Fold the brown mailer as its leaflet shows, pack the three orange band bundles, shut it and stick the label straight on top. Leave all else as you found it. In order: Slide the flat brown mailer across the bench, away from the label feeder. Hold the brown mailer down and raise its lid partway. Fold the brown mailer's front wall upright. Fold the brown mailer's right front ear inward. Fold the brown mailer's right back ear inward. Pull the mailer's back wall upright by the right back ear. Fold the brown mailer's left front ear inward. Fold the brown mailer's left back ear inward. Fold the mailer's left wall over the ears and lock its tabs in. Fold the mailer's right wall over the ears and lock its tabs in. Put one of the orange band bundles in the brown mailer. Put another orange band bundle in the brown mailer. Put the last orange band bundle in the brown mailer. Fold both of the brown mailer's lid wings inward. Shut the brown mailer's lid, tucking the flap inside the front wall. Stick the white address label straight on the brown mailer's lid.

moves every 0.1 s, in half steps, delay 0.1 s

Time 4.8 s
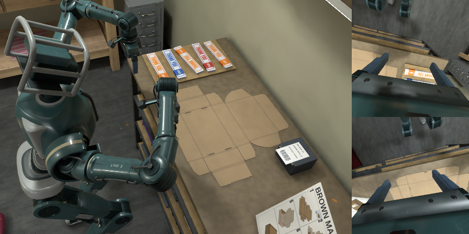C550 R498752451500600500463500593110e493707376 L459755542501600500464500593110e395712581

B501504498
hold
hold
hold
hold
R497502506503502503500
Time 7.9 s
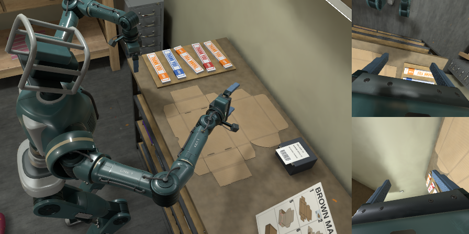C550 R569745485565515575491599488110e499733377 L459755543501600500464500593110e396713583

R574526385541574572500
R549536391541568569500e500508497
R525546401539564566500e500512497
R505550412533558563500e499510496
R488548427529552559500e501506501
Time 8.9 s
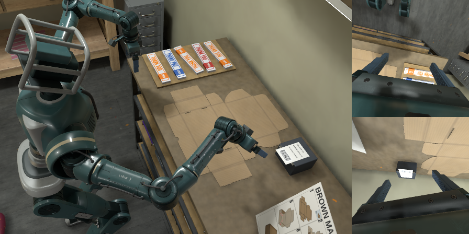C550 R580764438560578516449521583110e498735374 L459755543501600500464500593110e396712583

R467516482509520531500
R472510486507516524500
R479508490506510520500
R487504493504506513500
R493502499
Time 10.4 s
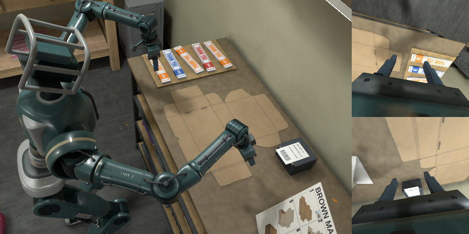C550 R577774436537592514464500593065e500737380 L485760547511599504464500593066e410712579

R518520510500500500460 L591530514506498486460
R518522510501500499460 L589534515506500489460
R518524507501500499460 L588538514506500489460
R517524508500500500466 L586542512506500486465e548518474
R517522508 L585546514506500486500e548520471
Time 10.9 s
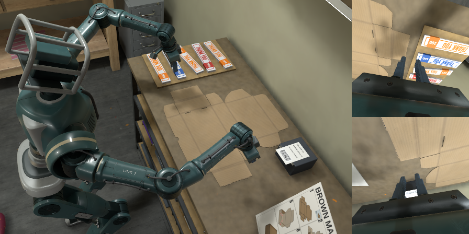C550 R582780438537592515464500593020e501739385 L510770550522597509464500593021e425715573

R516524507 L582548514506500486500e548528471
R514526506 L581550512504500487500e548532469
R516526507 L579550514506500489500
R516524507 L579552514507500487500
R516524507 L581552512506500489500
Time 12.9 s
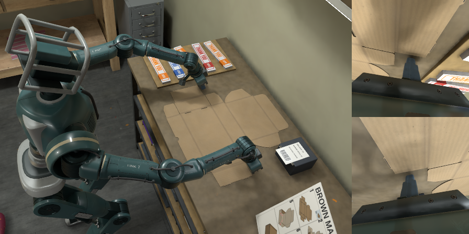C550 R590804442537592515462500593000e503749400 L545802553537592515462500593000e451738551

R497514500 L500508500
Le501494499
hold
hold
R472510489 L479504490
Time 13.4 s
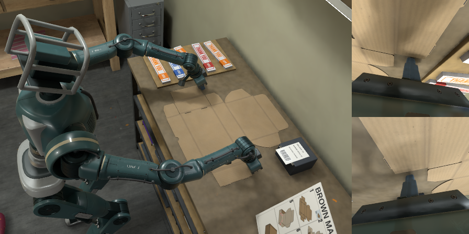C550 R590804442538591515462500593000e503750399 L545802553537592515462500593000e451738551

R443506478499502504500 L453504479
R422504468 L433504471500502503500
R422504468499502504500e475498408 L429504469
R425504471 L429506472
R425506471499500504500 L429506472497500506500
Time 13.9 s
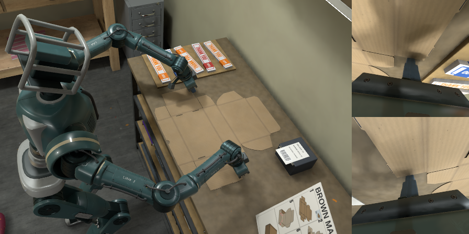C550 R575804435537592514464501593000e499750380 L531802547538591515463500593000e443732562

R425506471 L426506469e469482528
R425506471500500506500 L426506469e469480526
R425506471 L428506471499502504500e466482526
R425506471497500506500 L428506471
R438506475 L439506476497500506500
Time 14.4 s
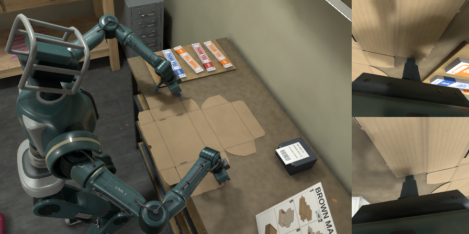C550 R556804428537592514464500593000e490749362 L512802539537592514464500593000e433727570

R453504482 L457504483
R477486492493490504500 L483480492496502504500
R494462500486474506540 L506450500492502500500
R496450513486466506540 L517444506483502497500
R482456521486464506540 L514466506473504496500
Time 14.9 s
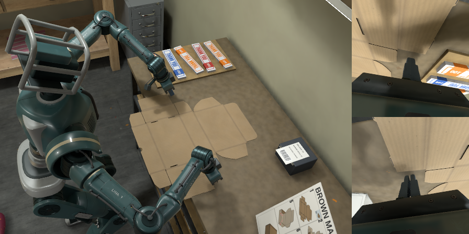C550 R548799425532594512452505588008e487747356 L506796537536593509465504593000e428724574

R469470528486464503540 L513480504466506495500e466512523
R461484534486464503540e513486515 L514482506465506493500e468516521
R455496534486466506540 L517482503465506493500
R452498534487466504540 L517486503466506495500
R452500534487464504540 L518488504466506495500
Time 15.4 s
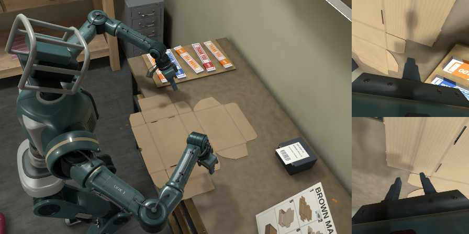C550 R538793433524597509426513566053e490744361 L510790538540589478470535589000e420728579

R452500534489464506540 L520488503466506495500
R454500536490464507532 L521490504466506495500
R454500536490464507500 L520490503467508496500
R455502537490464507500 L520492503466508497500
R456504538492462506500 L523492500466508497500
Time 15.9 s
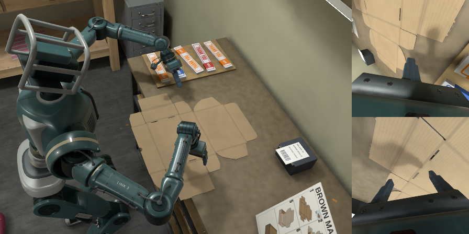C550 R525793443516599506407513535098e494744367 L515786539541576449478563575000e418738581

R461508540492462506500 L523494500466508497500
R463510543492464506500 L521494496466508497500
R468512547493464507500e519498547 L521496493466508497500
R471514547493464507500 L521498490466508497500
R472514548494464509500 L520502489466508497500
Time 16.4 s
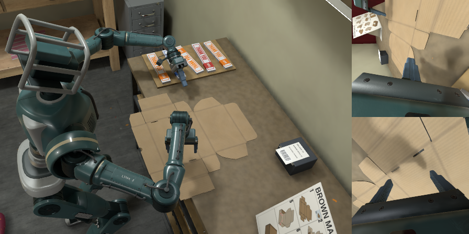C550 R515795455509600503400509499099e499744377 L522784538537554424484584552000e425748576

R471516547494464509500 L518504487467508499500e542542460
R472516548496462507500 L511504489477506500500e531532469
R473516547496464507500
R482510533499476504500
hold
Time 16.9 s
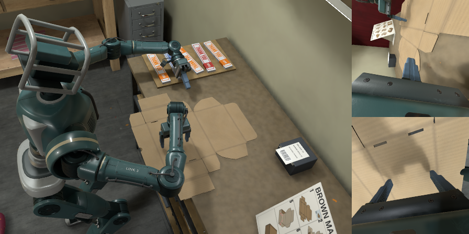C550 R507800467501600499406500466099e502746391 L525785536533537413487593535000e433756568

hold
R500500500
hold
R500506500
R501520499
R503530497499500501500
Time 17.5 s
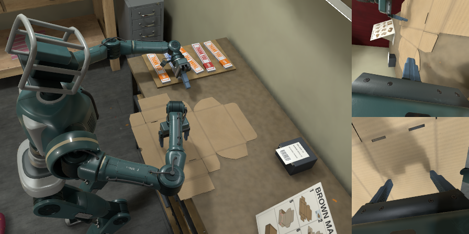C550 R507800468501600500407501464099e502747393 L525785536533537413487593535000e433756569

R503526497
R503516500501500496500
R503512500507500484500
R501510499510500473500
R501508499511500466500
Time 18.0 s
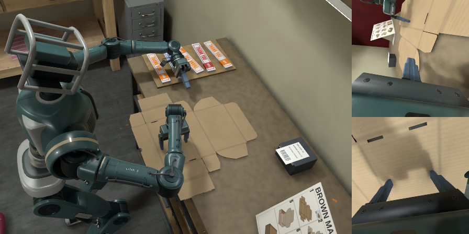C550 R507804468505600501407505464099e502749391 L524785536534537414487593535000e433756569

R501508499513500465500
R501508499514500466500e496498479
R501508499513500467500 L506502491
R501508499513500467500 L515506470497500500500e511518486
R503508500511500472500 L522510455494500500500
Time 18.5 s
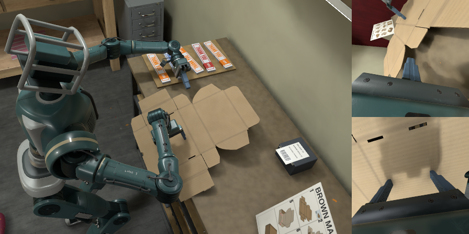C550 R506801468534593513413537467099e501747386 L525785535534537414487593535000e433756568

L524512450496500499500
R506514500501500496500 L522510452
L521508453
L521508456
L520508457
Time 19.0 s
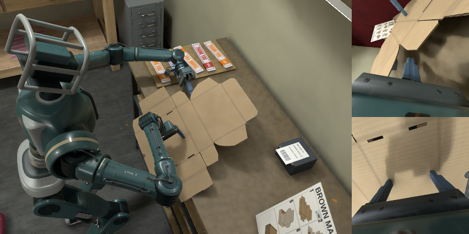C550 R506801467545587518418549469099e501748385 L530787522534535412488594532000e437761563

R507516501497500503500 L517506463
R509522503493500516500
R511528503489500526500 L504502496
R511532503487500530500
R509534503487500530500
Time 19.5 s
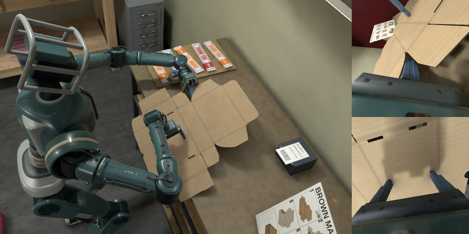C550 R506801468535593513413537467099e501747386 L533788515534535413488594533000e440762560

R509536503489500531500
R507540501489500531500
R504542501489500531500
R503542500490500527500 L503500500
R503540500493500516500
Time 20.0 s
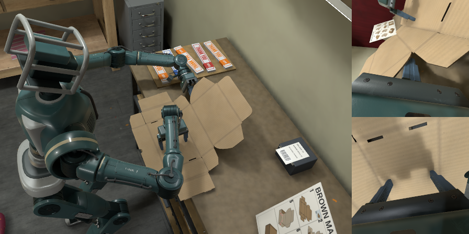C550 R507804468506600502407507464099e502748391 L533788515534535413488594533000e440762560

R501538501499500504500
hold
L503502500499500501500
L499496499497500500500
L487480493496500499500
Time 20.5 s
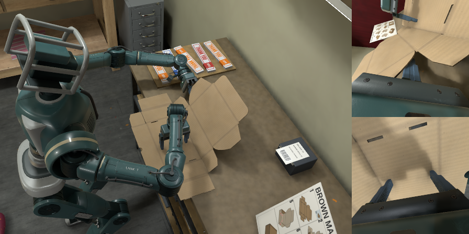C550 R507804468500600499407499464099e502748393 L533788515534534412488594532000e440762560

L474466489493500499500
L465466485e459492541
L459472485
L456478482
L455486480
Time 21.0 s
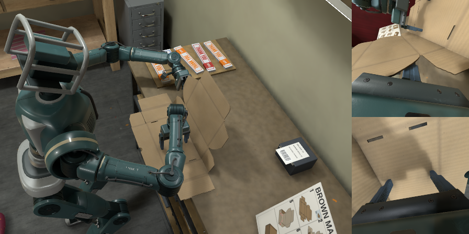C550 R507804468500600499407499464099e502748393 L525780512535531411489595529000e431761568

L452490480
L469498489
L513510510
L548520531
L558524538
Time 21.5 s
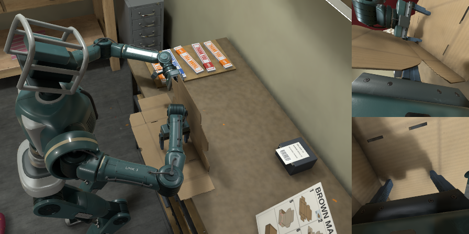C550 R507804468500600499407500464099e502748393 L516777509535531411489595529000e424761573

L554530539e546500464
L548538539e548498463
L533534546
L495510562501500499500
L465492569507500493500
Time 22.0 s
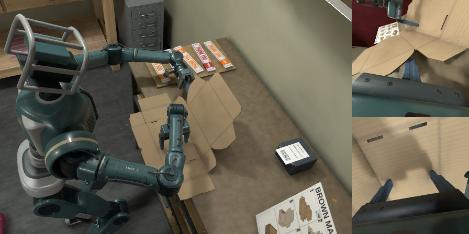C550 R507804468500600499407500464099e502748393 L529785520534531411489595529000e436762564

L456490558517502486500
R501536501 L459492536524504481500
L459490521527506479500
L455492512530508479500e441478540
L452496503530508479500e441476537
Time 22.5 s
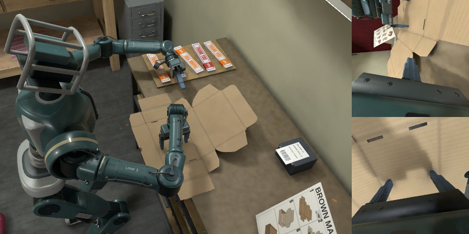C550 R507804468500600499407499464099e502748393 L517781532537540416504590544000e422759575

L450498496528508480540e444480531
L452500489527510481540e448484524
L453500485527512481540e452482520
L455502480528512483540
L456504476528512483540
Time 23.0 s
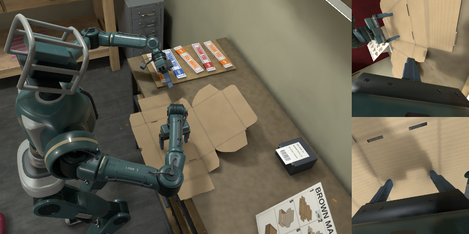C550 R507804468500600499407499464099e502748393 L503780531540554426525571565000e407753583

L459504473528514483540
L463502469528514483540
L467502465530514484540
L470504462530514487540
L474506458530516487540
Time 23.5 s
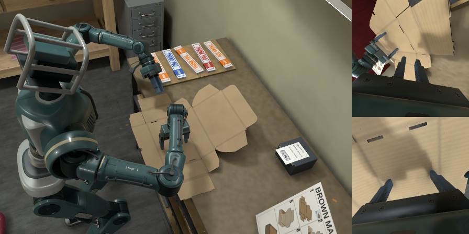C550 R507804468500600499407499464099e502748393 L491780522542566438544545578028e399749586

L479506453530516487540
L483504452528518489540
L483504452528518491540
L483504452530518490540e538486493
L483504452530518490537e545482488
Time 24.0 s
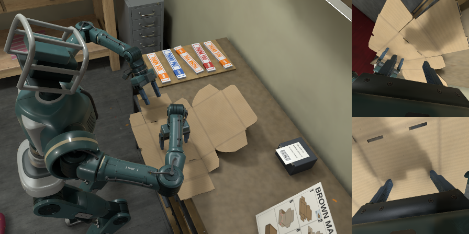C550 R507804468500600499407499464099e502748393 L484781509543576451560516578073e404747585

L483506452530518493500
L483506452530520493500
L481504451528522494500
L484504451528520494500
L484508451530520496500
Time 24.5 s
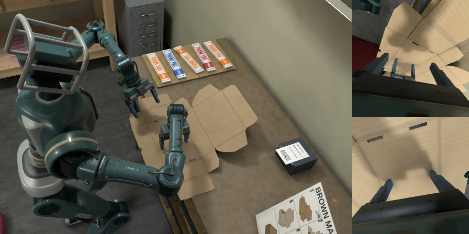C550 R507804468500600499407499464099e502748393 L477781496543584466574489567110e418742580

L486514452528522497500
L490520453530522498500
L497528458530522498500
L503536463528522500500
L505536472524518501500e548494452
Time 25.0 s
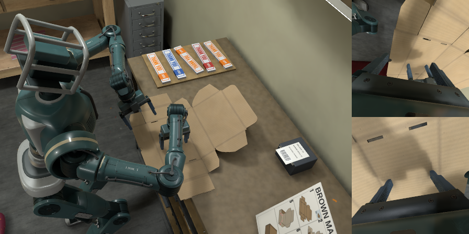C550 R507804468500600499407499464099e502748393 L473785483541590483584470545110e438739567

L506522486513510501500e525492474
hold
hold
hold
hold
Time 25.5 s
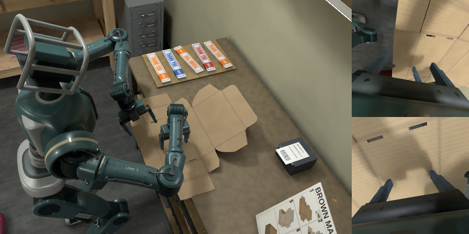C550 R507804468500600499407499464099e502748393 L474790479540591489588466533110e445737560

hold
L504504501
L507504501
L509504503
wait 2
L507528504504500493500
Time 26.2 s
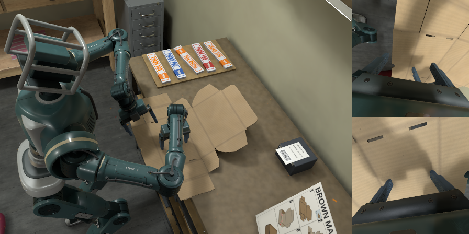C550 R507804468500600499407499464099e502748393 L474790479540591489588466533110e444738560

L510552507507500484500
L513560507508500483500
L517554506508500483500
L523544506508500486500
L527528504507500490491
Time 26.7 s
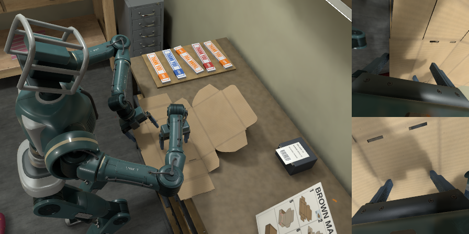C550 R507804468500600499407500464099e502748393 L477803480552585495582452531110e446744558

L518500504
L506474506
L499460504
L501458504500500500460
L510458504499500501462
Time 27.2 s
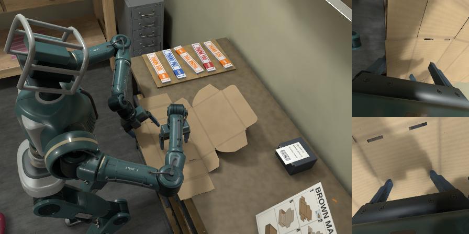C550 R507804468500600499407500464099e502748393 L479799481555584497580448530097e446743557

L518462507497500503460e494470509
L524478507493500513460
L527494507487500524467
L525506506485500530500
L520514503485500533461
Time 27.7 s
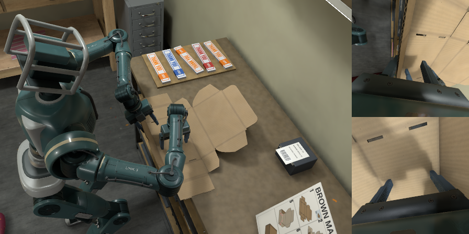C550 R507804468500600499407500464099e502748393 L482792482544589492586460532052e444738560

L513516501483500534500
L508516500483500534500
L508516500485500533500
L510516499487500530485
L503514497492500520500
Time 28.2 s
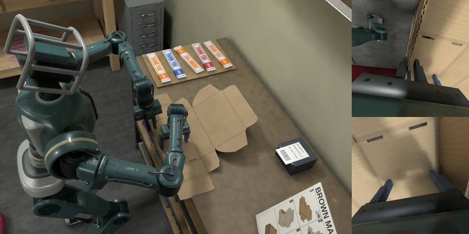C550 R507804468500600499407500465099e502748393 L483795481514597478594494535014e443742562

L500510497497498506490
L503508500499498499500
hold
hold
hold
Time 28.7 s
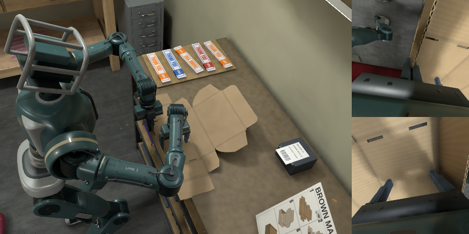C550 R507804468500600499407500465099e502748393 L482796481510597477594499535002e443743561

hold
R500492497500500500460
R501450496500500500460e503468494
R501410496501500499460
R499400487501500499460
R496426459500500500460
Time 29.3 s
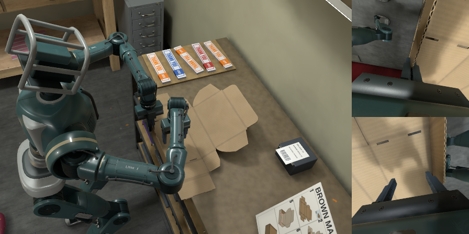C550 R507791467500600499406500465073e503743392 L482796481510597477593499536002e443743561

R493452428500500500460
R491472410500500500460
R488486404500500500460
R485494401500500500460
R481498403
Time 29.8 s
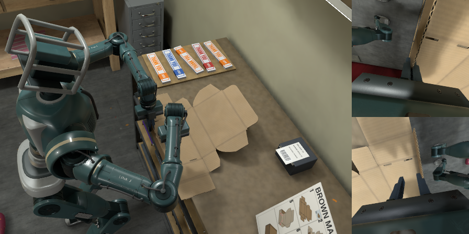C550 R505780445501600500406501465028e498738374 L482796481510597477593499536002e443743561

R470508408
R461522417
R469548438
R483570463e464514462
R508566489e489512489
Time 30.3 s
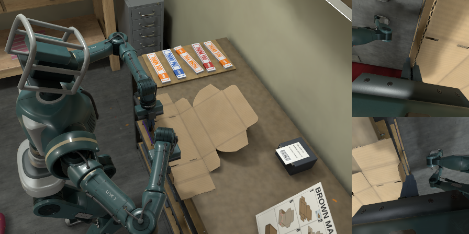C550 R497787424501600500406501465000e483740351 L482796481510597477593499536002e443743561

R533548504e507508507
R551526520e524508527
R560508531
R554500545
R541500558
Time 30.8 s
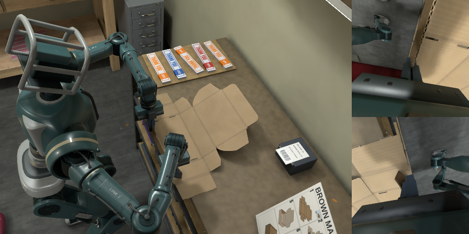C550 R507796428500600500406500465000e486742354 L483796481510597477593499537002e443743561

R520500568
R502500572
R482500567
R464500560
R449500546 L499508499
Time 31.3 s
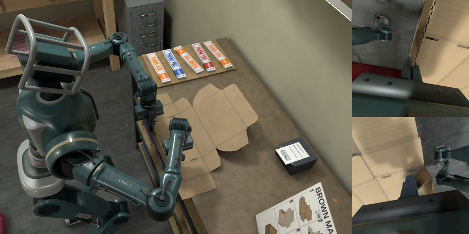C550 R509796445500600500406500465000e496744370 L483796481510597477593499536002e443743561

R442496530
R463466514
R494436503501500501500
R521438481510500504500
R541456462518500507500
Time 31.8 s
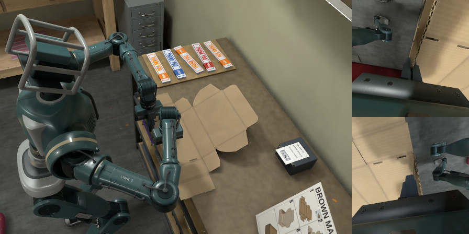C550 R500787451500600501406501465000e498742376 L482796481510597477594499535002e443743561

R549476445524500510500e459494420
R553488437531500511500
R555494433534500511500
R558498436533500513500
R566504450531500511500
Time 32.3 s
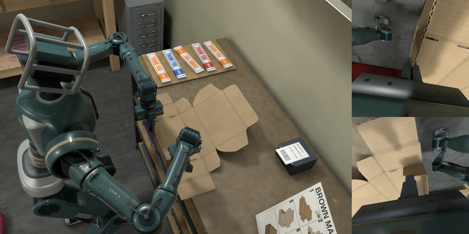C550 R514782435490596527406500465000e487741355 L483796481510597477593499536002e443743561

R573512466533500510500
R579520483534500511500
R582524494533500513500
R585526500531500511500
R586528501528500508500
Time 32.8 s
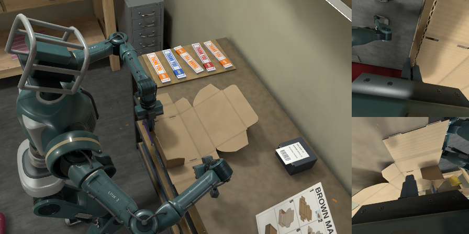C550 R535786428479581555406499465000e484746353 L483796481510597477593499535002e443743561

R588532502517500506500e543518568
R585540505e547510583
R567558515e543512585
R544572527499500499500
R512550545
